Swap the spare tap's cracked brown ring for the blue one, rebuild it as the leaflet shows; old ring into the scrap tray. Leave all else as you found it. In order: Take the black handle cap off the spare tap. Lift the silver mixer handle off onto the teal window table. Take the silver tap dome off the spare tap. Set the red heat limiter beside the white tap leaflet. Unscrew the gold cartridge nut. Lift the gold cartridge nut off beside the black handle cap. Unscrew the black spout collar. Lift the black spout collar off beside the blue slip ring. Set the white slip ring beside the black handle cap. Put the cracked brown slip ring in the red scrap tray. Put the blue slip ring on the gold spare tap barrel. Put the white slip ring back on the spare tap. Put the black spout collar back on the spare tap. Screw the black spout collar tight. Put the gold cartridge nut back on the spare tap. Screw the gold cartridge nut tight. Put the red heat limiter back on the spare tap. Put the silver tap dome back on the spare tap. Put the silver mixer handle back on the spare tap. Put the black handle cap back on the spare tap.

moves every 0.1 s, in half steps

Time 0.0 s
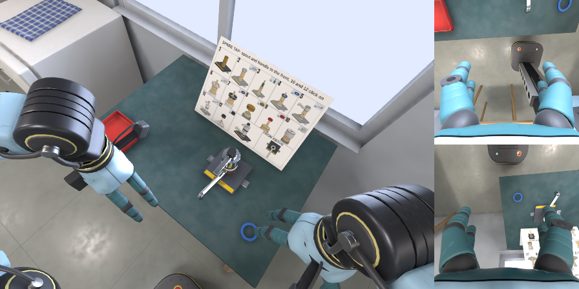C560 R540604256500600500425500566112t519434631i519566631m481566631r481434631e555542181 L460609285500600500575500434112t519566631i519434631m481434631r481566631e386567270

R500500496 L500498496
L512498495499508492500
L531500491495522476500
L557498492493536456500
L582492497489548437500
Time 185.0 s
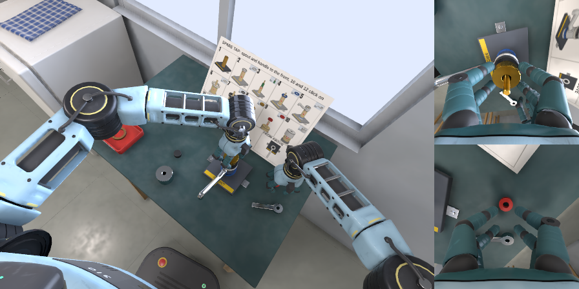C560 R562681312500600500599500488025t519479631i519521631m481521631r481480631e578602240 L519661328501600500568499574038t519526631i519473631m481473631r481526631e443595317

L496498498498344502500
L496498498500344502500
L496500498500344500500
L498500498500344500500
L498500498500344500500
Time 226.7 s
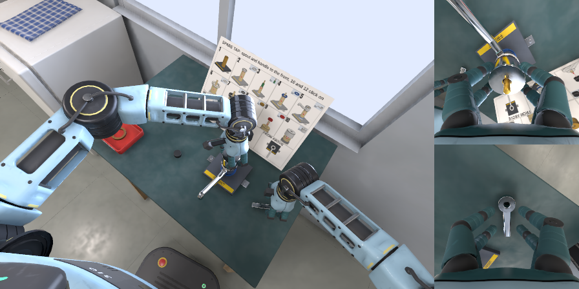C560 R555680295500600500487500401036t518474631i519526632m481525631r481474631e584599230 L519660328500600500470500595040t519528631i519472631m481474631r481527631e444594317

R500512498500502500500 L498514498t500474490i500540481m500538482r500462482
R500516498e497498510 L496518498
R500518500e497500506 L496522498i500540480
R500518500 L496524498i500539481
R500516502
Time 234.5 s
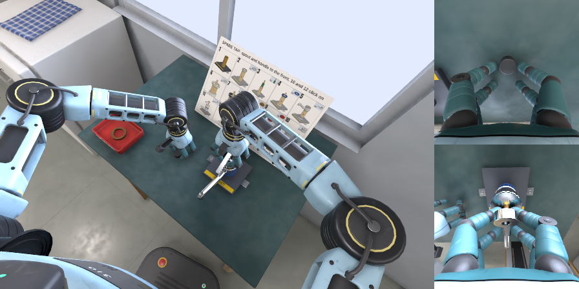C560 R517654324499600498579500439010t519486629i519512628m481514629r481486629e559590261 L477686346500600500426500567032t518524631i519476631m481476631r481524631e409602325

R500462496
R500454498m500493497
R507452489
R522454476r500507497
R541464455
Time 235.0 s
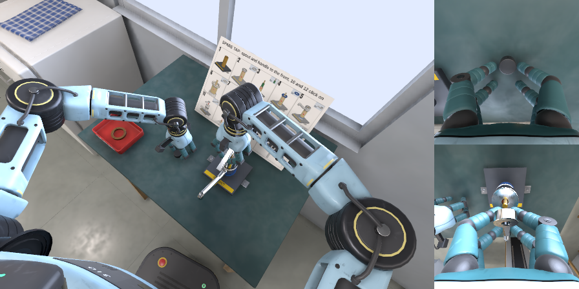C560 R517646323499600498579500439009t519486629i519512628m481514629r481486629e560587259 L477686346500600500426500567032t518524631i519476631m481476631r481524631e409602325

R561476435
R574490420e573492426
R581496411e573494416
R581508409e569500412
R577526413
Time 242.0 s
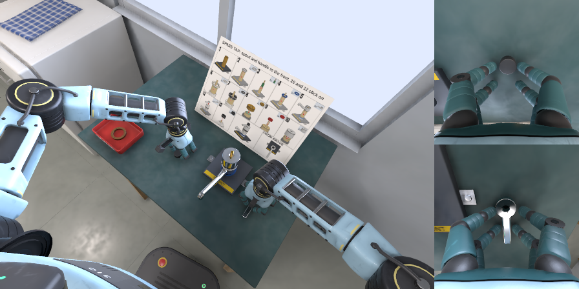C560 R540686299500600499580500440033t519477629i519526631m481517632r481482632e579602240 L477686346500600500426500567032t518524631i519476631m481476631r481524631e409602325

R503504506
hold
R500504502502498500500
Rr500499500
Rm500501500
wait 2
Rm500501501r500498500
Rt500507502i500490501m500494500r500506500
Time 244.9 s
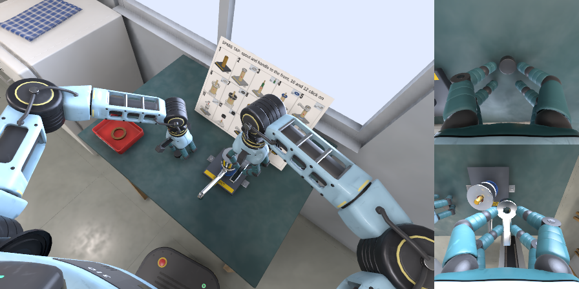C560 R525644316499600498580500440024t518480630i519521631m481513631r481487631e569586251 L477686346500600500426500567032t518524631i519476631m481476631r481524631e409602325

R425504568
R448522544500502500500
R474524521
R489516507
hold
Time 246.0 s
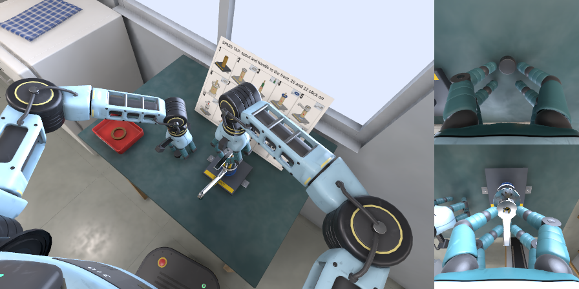C560 R516647324499600498579500439024t518480630i519521631m481513631r481487631e559588261 L477686346500600500426500567032t518524631i519476631m481476631r481524631e409602325

hold
hold
hold
Rm500475487r500525486
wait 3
R500502496
R499506494
R499510494
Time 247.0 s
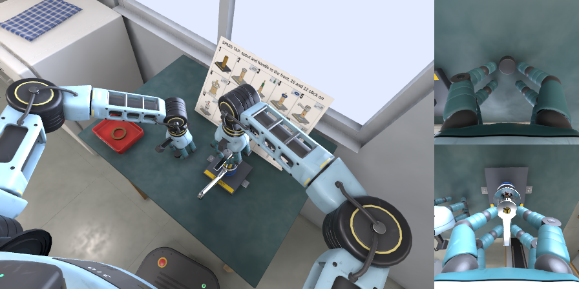C560 R516648324499600498579500439024t518480630i519521631m481513631r481487631e559588261 L477686346500600500426500567032t518524631i519476631m481476631r481524631e409602325

R502512496
R502514496
R500514498
R500514498
R500514498
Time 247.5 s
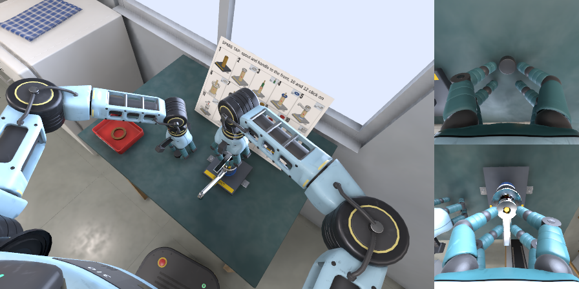C560 R516651323499600498579500439024t518480630i519521631m481513631r481487631e559589261 L477686346500600500426500567032t518524631i519476631m481476631r481524631e409602325

R500514498
R500514496
R500512496
hold
hold
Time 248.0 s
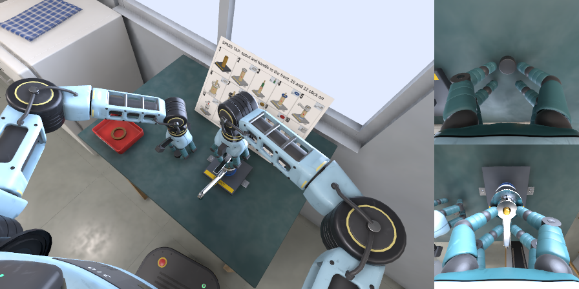C560 R516654323499600498579500439024t518480630i519521631m481513631r481487631e559590261 L477686346500600500426500567032t518524631i519476631m481476631r481524631e409602325

hold
hold
Rt500513495i500478491m500481491r500519491 L500498498500498500500t500494500i500506500m500506500r500494500
Rt500505499i500492498m500493498r500507498 Lt500488500i500512500m500512500r500488500
Rt500499500i500501500m500501500r500499500 Lt500499500i500502500m500502500r500498500
R500496498t500497500i500503500m500503500r500497500 L500498498500500500500t500497498i500508497m500506498r500494498
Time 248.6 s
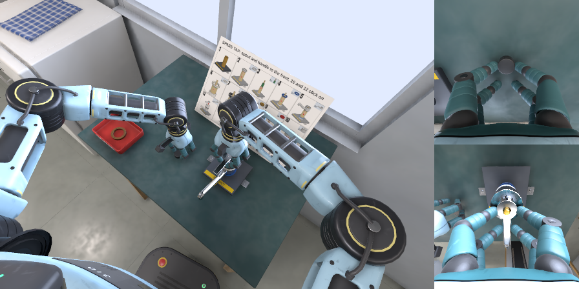C560 R516654323499600498579500439028t518479630i519523631m481515631r481486631e559590261 L477686346500600500425500567025t518520632i519479632m481483631r481517631e409602325

R500478498t500495500i500504500m500505500r500495500 Lt500492496i500515494m500510495r500490495
R502456496t500482500i500517499m500523499r500476499 Lt500489496i500518493m500514494r500486494
R505438491t500483501i500516500r500477500
R512432483t500490501i500510500m500517500r500483500 Lt500488496i500518493m500507497r500493497
R523444467m500507500
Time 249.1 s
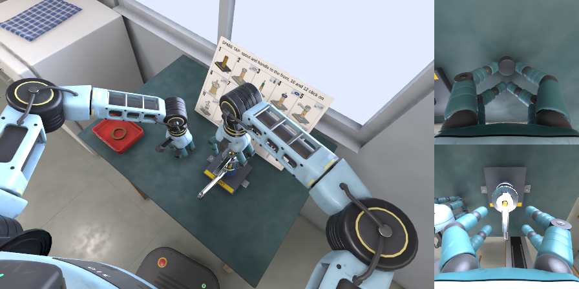C560 R517645322499600498579500439060t518462631i519538631m481537631r481463631e560587260 L477686346500600500426500567021t518519630i519482630m481494626r481507626e409602325

R535460452 L500496498
R544478441500500500500e549482451 L500480498
R550488436 L500454498
R551494434 L500418496
R551498432 L502386496500502500500
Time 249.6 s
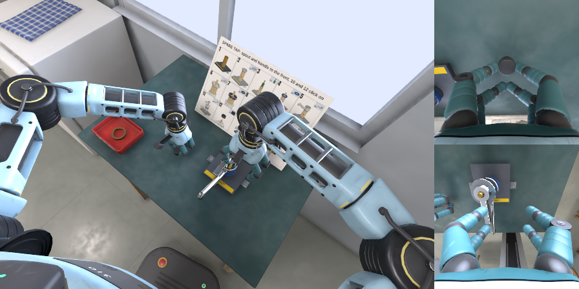C560 R526641312499600499579500439060t518462631i519538631m481538631r481462631e569584250 L477678346500600500426500567021t518519630i519482631m481494626r481506626e408599325

R549500432 L511362493500504500500
R549500432500500498500 L523352489500508500500
R551500432 L546354481500516502500
R551500432 L569366472500524502500
R551500432 L596390462498532502500
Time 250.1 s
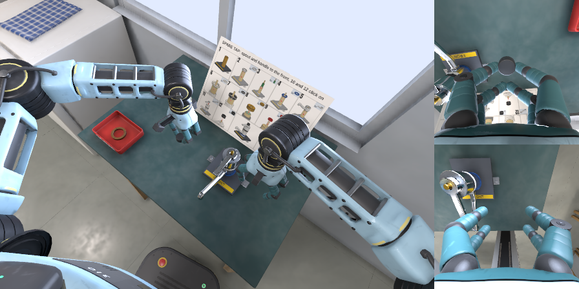C560 R535641299500600500579500439060t518462631i519538631m481538631r481462631e579584238 L484652344500600501432500573021t518519630i519482630m481494626r481506626e409589324

R551500434 L618416453498538500500
R549500434500500500500 L635446447498542500500
R546500437 L643470442500546500500
R540500443 L645486442500546500500
R535502452 L639498443502546498500
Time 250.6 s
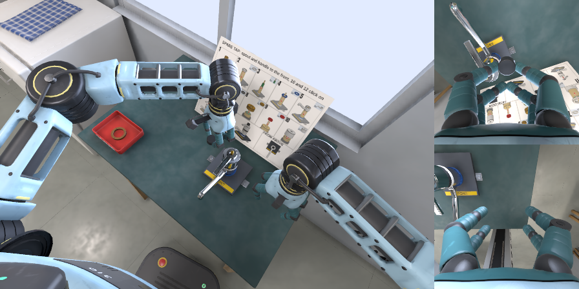C560 R545641287500600500579501439060t518462631i519538631m481538631r481462631e585587223 L510643334499600499455500589021t518519630i519482630m481494626r481506626e433586321

R524508465 L614512454502536498500
R514514476 L583526465502528496500
R505514487 L546528481
L519520492
hold
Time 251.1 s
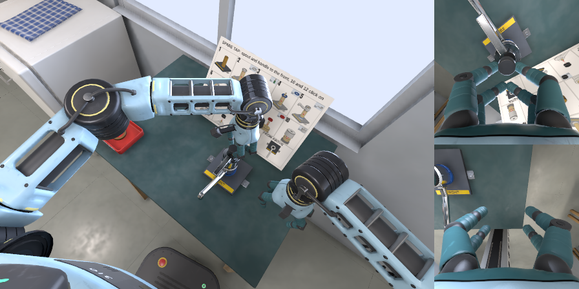C560 R548643284500600500579500439060t518462631i519538631m481538631r481462631e586588218 L524646329500600500469500595021t518519630i519482630m481494626r481506626e449589314

hold
L498500498
hold
hold
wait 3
R496498500 L494500499
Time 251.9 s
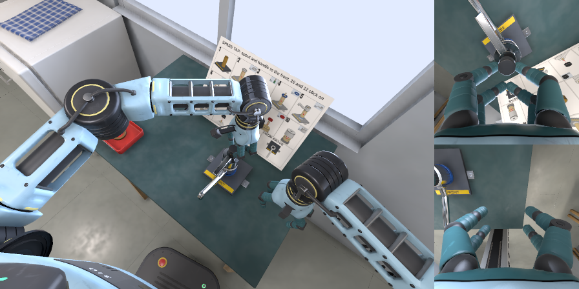C560 R548643284500600500579500439060t518462631i519538631m481538631r481462631e586589218 L524647329500600500469500595021t518519630i519482630m481494626r481506626e449589314

R494498501
L494500501
hold
hold
L496498498
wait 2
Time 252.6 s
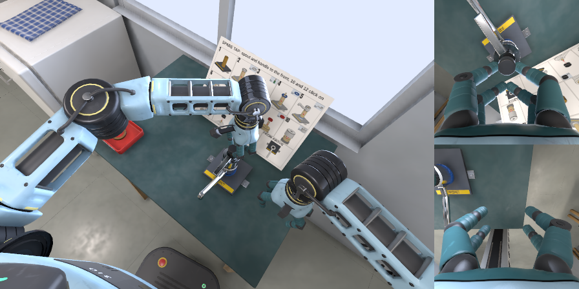C560 R547643284500600500579500439060t518462631i519538631m481538631r481462631e586588218 L524647329500600500469500595021t518519630i519482630m481494626r481506626e448589314

L498500498
L498504500
L498508500
L498510500
L496512498
L496512498
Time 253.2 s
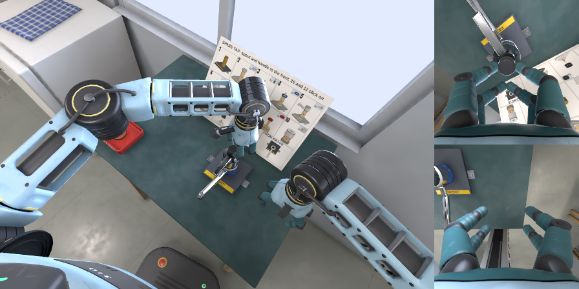C560 R547643284500600500579500439060t518462631i519538631m481538631r481462631e586588218 L524648330500600500469500595021t518519630i519482630m481494626r481506626e448590314

L496510498
hold
hold
hold
hold
L496506498t500484495i500525489m500511495r500489495
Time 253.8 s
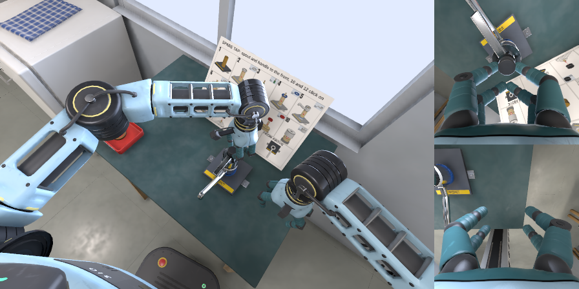C560 R547643284500600500579500439060t518462631i519538631m481538631r481462631e586588218 L524650329500600500469500595021t518519630i519482630m481494626r481506626e448591314

L496512498t500483494i500527488m500512494r500488494
L496516498t500483494i500528487m500513494r500487494
L498518498
L498516498
L498518498
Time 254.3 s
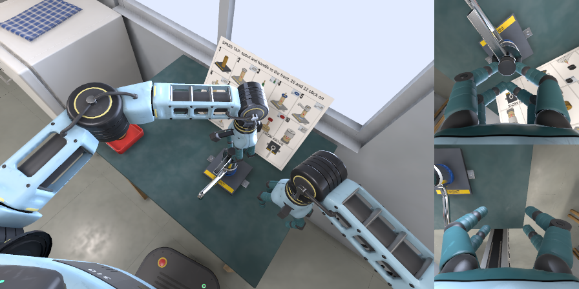C560 R547643284500600500579500439060t518462631i519538631m481538631r481462631e586588218 L524652329500600500469500595020t518518630i519483630m481495627r481506627e448591314

hold
L496514500500500500500
L496506500
L496498500
L496492500
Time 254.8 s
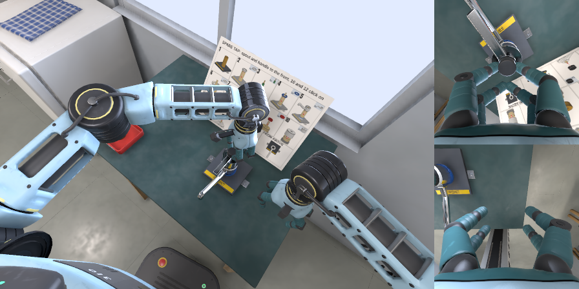C560 R547643284500600500579500439060t518462631i519538631m481538631r481462631e586588218 L524652329499600500469500595020t518518630i519483630m481495627r481506627e449592314

L496488500
L496488498
hold
hold
L496498496
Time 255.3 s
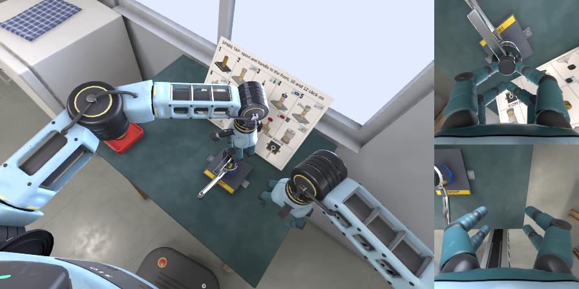C560 R547643284500600500579500439060t518462631i519538631m481538631r481462631e586588218 L524651329500600500469500595020t518518631i519482631m481495627r481506627e448591314

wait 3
L496498498500500500500
hold
hold
Lm500512494r500488494
Lt500482493i500527487m500511493r500488493
Lr500489493
hold
Lm500510493r500490493
hold
L496496498t500490497i500516494m500504497r500496497
L498492498t500499499i500501499m500497500r500503500
L498490498t500502500i500498500m500494501r500506501
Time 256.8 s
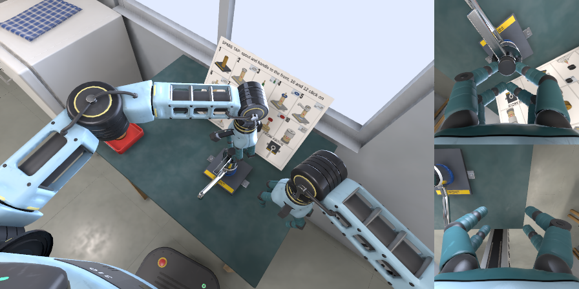C560 R547643284500600500579500439060t518462631i519538631m481538631r481462631e586588218 L524651329500600500469500595022t518519631i519481631m481493626r481507626e448591314

Lt500504500i500496500m500493501r500507501
L496486498t500509500i500492500m500486503r500514503
L496478498t500521499i500480499m500475504r500525504
L486462503t500515500i500484500m500476504r500524504
L467440514t500508500i500490500m500482502
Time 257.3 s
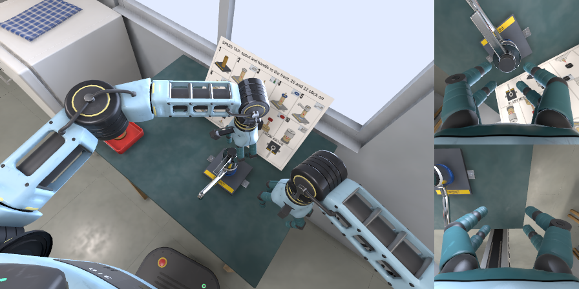C560 R547643284500600500579500439060t518462631i519538631m481538631r481462631e586588218 L524648330500600500469500595056t518537631i519465631m481470630r481530630e448590314

L438436527r500509501
L408450542
L385474553
L371490558
L368498560
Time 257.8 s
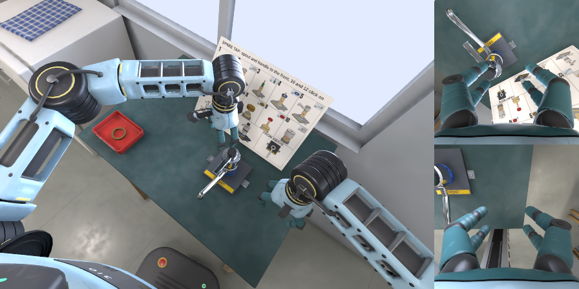C560 R547643284500600500579500439060t518462631i519538631m481538631r481462631e586588218 L508640337501600501469500595060t518538631i519462631m481462631r481538631e432585321

L366498561m500500501
L367500558
L369500558
L385506551
L410520538
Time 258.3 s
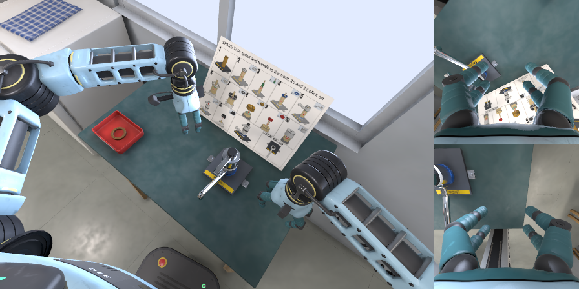C560 R547643284500600500579500439060t518462631i519538631m481538631r481462631e586588218 L483640349501600500469500595060t518538631i519462631m481462632r481538631e410586324

L442526524
L469522511
hold
hold
hold
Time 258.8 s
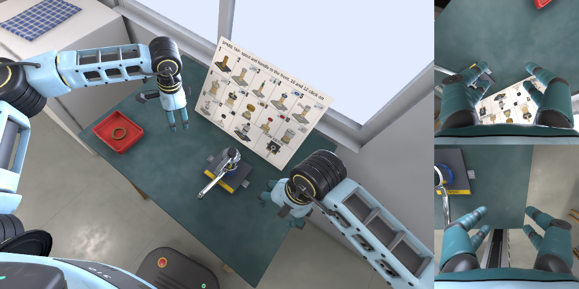C560 R547643284500600500579500439060t518462631i519538631m481538631r481462631e586588218 L476643352500600500469500595060t518538631i519462631m481462632r481538631e404588323

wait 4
L502498498
hold
hold
hold
L498500498
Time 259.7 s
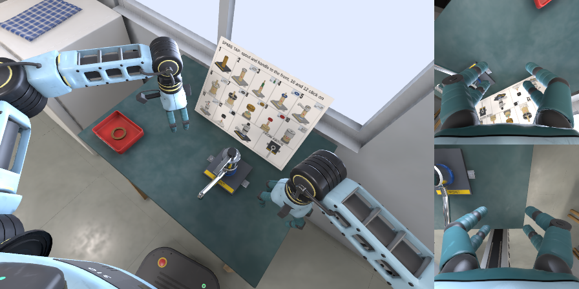C560 R547643284500600500579500439060t518462631i519538631m481538631r481462631e586588218 L476643352500600500469500595060t518538631i519462631m481462632r481538631e405588323

hold
hold
hold
hold
hold
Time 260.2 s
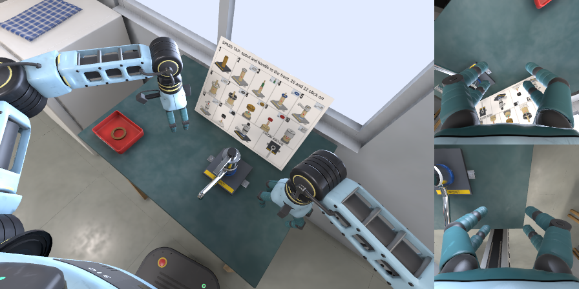C560 R547643284500600500579500439060t518462631i519538631m481538631r481462631e586588218 L476643352500600500469500595060t518538631i519462631m481462632r481538631e405588323

done
